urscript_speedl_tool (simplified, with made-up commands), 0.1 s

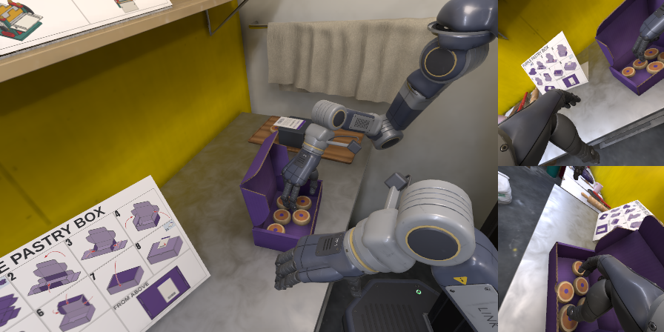R 83 550 546, 0 100 0, -79 0 -62, 68, tips 15 6 124, 24 89 125, 7 88 125, -10 40 66, -21 39 60. L 66 446 247, 0 100 0, 92 0 -40, 96, tips 15 12 123, 21 -106 124, 4 -106 125, -13 -107 122, -28 -104 102. Base. Camera 640, -7 61 79, 99 12 0

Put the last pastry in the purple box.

right: speedl(in_tool([-0.026, -0.213, -0.065, 0.12, 0.04, 0.41]), a=5)
right: rq_move(73)
right: set_thumb([0.000, 0.000, 0.000])
right: set_index([0.000, 0.000, 0.000])
right: set_middle([0.000, 0.000, 0.000])
right: set_ring([0.000, 0.000, 0.000])
right: set_little([0.000, 0.000, 0.000])
left: speedl(in_tool([0.000, 0.000, 0.000, 0.00, 0.00, 0.00]), a=5)
left: rq_move(0)
left: set_thumb([0.000, 0.000, 0.000])
left: set_index([0.000, 0.000, 0.000])
left: set_middle([0.000, 0.000, 0.000])
left: set_ring([0.000, 0.000, 0.000])
left: set_little([0.000, 0.000, 0.000])
set_base([0.000, 0.000, 0.00])
